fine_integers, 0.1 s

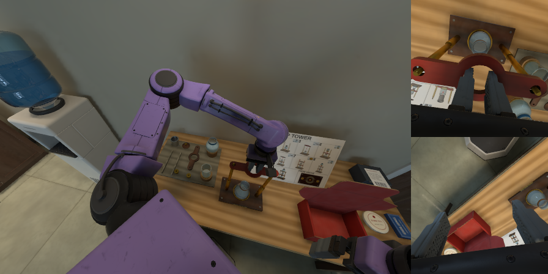R 281 -159 414, 0 0 -100, 0 100 0, 94. L 451 101 287, 0 0 -100, -50 86 0, 20. Base. Head 43 48. Camera 108 54 792, 49 46 -74, 68 -73 0
28072,-15923,41432,-6,-31415,-7,9400,45068,10111,28724,-8169,30296,2,2023,0,0,0,7507,8363

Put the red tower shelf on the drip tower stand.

28066,-15910,41429,-14,-31414,-11,9400,45078,10109,28113,-8170,30288,-8,2268,-1,-1,-1,7501,8365
